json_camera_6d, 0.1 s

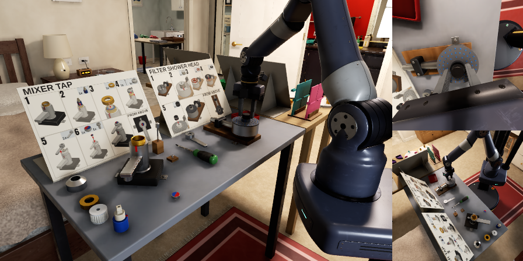R 200 -66 1061, -1 92 40, 83 24 -51, 39. Base. Camera 1271, 1 -92 -40
{"arm": {"position": [0.200, -0.066, 1.061], "rotation": [0.561, -0.323, 0.762, 0.828, 0.235, -0.510], "gripper": 0.039}, "base": [0.000, 0.000, 0.000]}

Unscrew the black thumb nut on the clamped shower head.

{"arm": {"position": [0.201, -0.066, 1.062], "rotation": [0.888, -0.173, 0.425, 0.459, 0.362, -0.811], "gripper": 0.039}, "base": [0.000, 0.000, 0.000]}
